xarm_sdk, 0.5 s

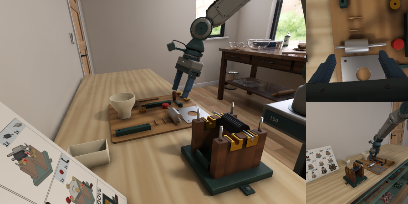R 557 -175 130, 33 -3 -94, -1 -100 3, 78. Base. Camera 824 374 342, -25 -89 -39, -95 30 -6
arm.set_servo_cartesian([556.9, -174.7, 129.7, 178.1, -19.3, 0.1])
arm.set_gripper_position(601)
base.move(0.0, 0.0, 0.0)

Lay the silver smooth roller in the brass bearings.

arm.set_servo_cartesian([555.4, -175.2, 120.3, 180.3, -18.9, -1.0])
